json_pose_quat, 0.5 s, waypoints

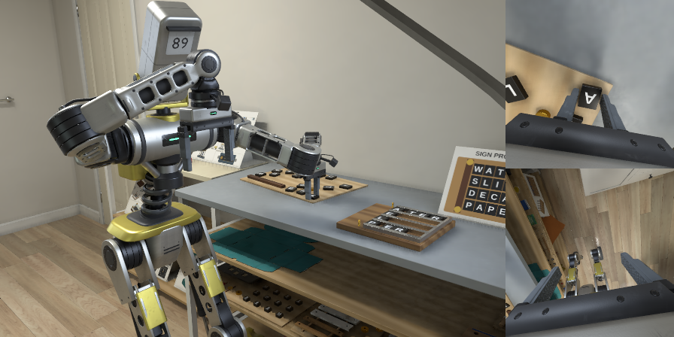R 386 -120 307, 0 0 -100, 0 -100 0, 110. L 173 538 21, 0 0 -100, 1 -100 0, 40. Base. Camera 1125 -717 519, -69 68 -24, 71 70 -4
{"right": {"position": [0.386, -0.120, 0.307], "rotation": [0.000, -1.000, 0.001, 0.000], "gripper": 0.110}, "left": {"position": [0.173, 0.538, 0.021], "rotation": [0.001, -1.000, -0.007, 0.001], "gripper": 0.040}, "base": [0.000, 0.000, 0.000]}

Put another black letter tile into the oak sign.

{"left": {"position": [0.173, 0.538, 0.035], "gripper": 0.023}}
